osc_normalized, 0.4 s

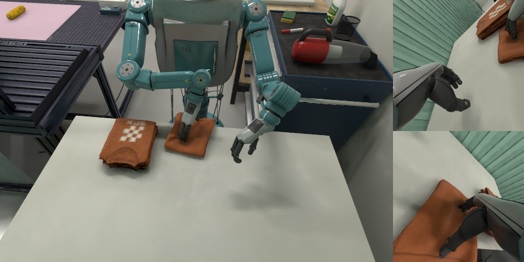R 467 -4 28, -12 -2 -99, 88 -46 -10, 96, tips 15 -13 123, 21 106 124, 4 106 125. L 656 186 132, 21 0 -98, -56 82 -12, 42, tips 15 -18 125, 22 -76 125, 4 -75 125. Base. Camera 1080 39 751, -64 -2 -77, -4 100 1

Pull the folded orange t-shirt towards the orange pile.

[-0.026, 0.013, -0.002, -0.006, -0.007, 0.094, -0.99, 0.000, 0.000, 0.000, 0.000, 0.000, 0.000, 0.000, 0.000, 0.000, 0.000, 0.000, 0.000, 0.000, 0.000, 0.000, 0.12, 0.000, 0.000, 0.000, 0.000, 0.000, 0.000, 0.000, 0.000, 0.000, 0.000, 0.000, 0.000]
